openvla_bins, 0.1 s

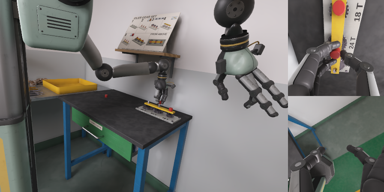R 263 8 425, 28 86 42, 41 28 -87, 50, tips 0 -35 145, 23 102 129, 0 33 147, -23 103 129. L 105 33 987, -6 95 29, -66 18 -73, 19, tips 0 17 145, 23 0 145, 0 -19 147, -23 -4 145. Base. Camera 1153, 11 -96 -25

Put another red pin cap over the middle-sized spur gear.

128 128 128 128 128 128 101 128 128 128 128 128 128 128 128 128 128 128 128 128 129 128 128 128 128 8 128 128 128 128 128 128 128 128 128 128 128 128 128 128 128
